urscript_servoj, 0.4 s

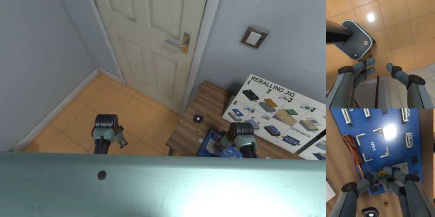R joints -18 13 96 12 -78 -136, 308 -308 47, 0 0 -100, -73 68 0, 2, tips 0 -11 145, 12 13 146, -12 1 144. L joints -18 -3 104 -4 -88 -140, 307 231 82, -3 3 -100, 77 64 -1, 24, tips 0 21 145, 12 -20 147, -12 -20 146. Torso joints 932. Base. Camera 113 1 872, 44 1 -90, 3 -100 0
servoj([-0.3081, 0.2228, 1.6773, 0.2163, -1.3651, -2.3679]) # right
rq_move(251) # right
set_thumb([0.000, -0.011, 0.145]) # right
set_index([0.012, 0.013, 0.146]) # right
set_middle([-0.012, 0.001, 0.144]) # right
servoj([-0.3108, -0.0460, 1.8157, -0.0705, -1.5369, -2.4521]) # left
rq_move(207) # left
set_thumb([0.000, 0.021, 0.145]) # left
set_index([0.012, -0.020, 0.147]) # left
set_middle([-0.012, -0.020, 0.146]) # left
set_torso([0.932])
set_base([0.000, 0.000, 0.0000])

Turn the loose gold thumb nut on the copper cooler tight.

servoj([-0.3066, 0.2269, 1.6746, 0.2197, -1.3671, -1.4324]) # right
rq_move(255) # right
set_thumb([0.000, 0.001, 0.139]) # right
set_index([0.012, 0.003, 0.142]) # right
set_middle([-0.012, -0.003, 0.142]) # right
servoj([-0.3106, -0.0448, 1.8153, -0.0689, -1.5368, -2.4518]) # left
set_middle([-0.012, -0.020, 0.147]) # left
